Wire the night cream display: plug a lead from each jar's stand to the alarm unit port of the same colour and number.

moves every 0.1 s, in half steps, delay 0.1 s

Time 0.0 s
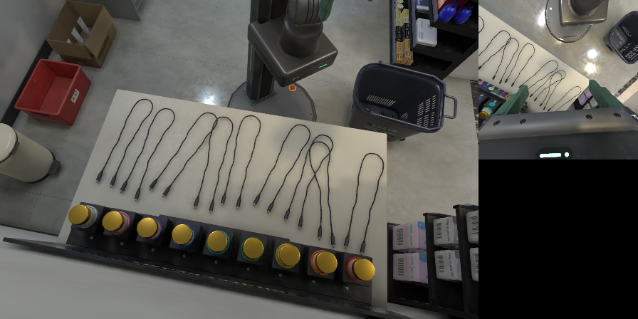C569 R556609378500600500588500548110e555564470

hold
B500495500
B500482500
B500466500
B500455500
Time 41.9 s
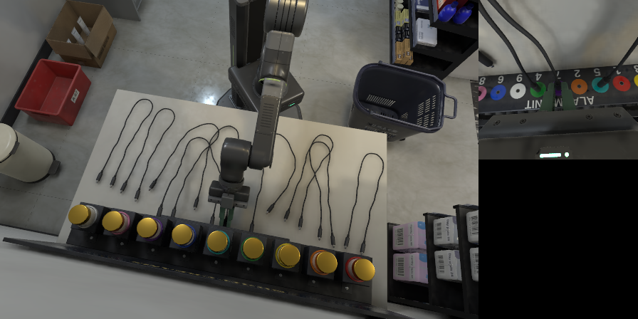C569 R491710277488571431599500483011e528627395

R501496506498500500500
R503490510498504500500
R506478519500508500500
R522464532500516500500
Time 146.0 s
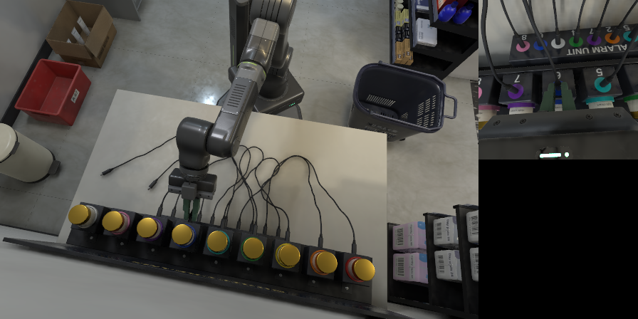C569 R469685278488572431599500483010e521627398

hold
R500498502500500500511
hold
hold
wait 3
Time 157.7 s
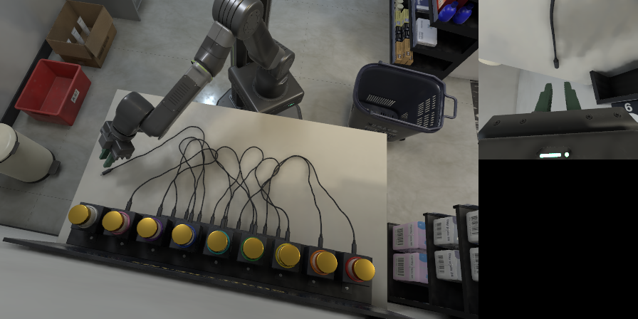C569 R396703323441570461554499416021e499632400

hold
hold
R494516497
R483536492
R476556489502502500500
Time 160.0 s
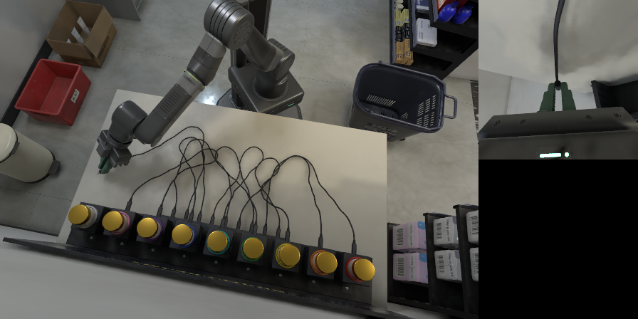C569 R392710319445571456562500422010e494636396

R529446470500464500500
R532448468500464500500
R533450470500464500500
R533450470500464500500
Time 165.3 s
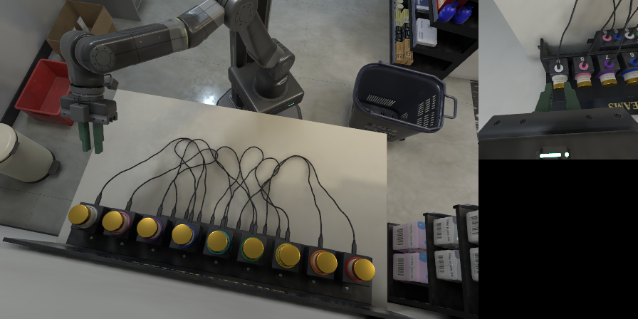C569 R410660315488570430598500483021e496631406

hold
hold
hold
hold
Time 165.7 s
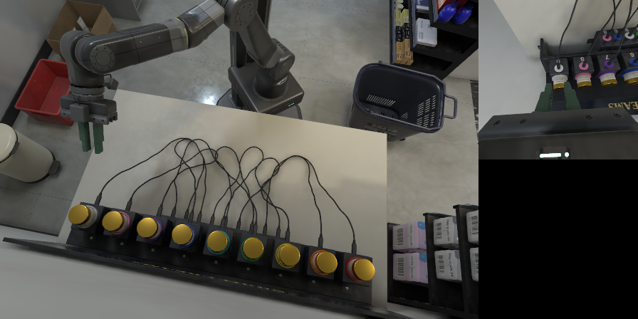C569 R410660315488570430598500483021e496631406

done
